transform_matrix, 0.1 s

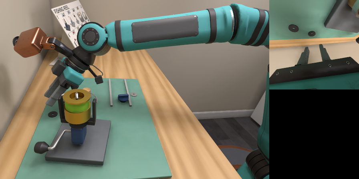R 838 -420 76, 63 -3 -78, 6 100 0, 35. Base. Camera 881 82 408, -49 -70 -52, -85 51 11
matrix: -0.775 0.057 0.630 0.838 0.045 0.998 -0.034 -0.420 -0.631 0.002 -0.776 0.076; gripper: 0.035
base: 0.000 0.000 0.000

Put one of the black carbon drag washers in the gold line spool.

matrix: -0.775 0.058 0.629 0.837 0.046 0.998 -0.035 -0.420 -0.630 0.002 -0.777 0.049
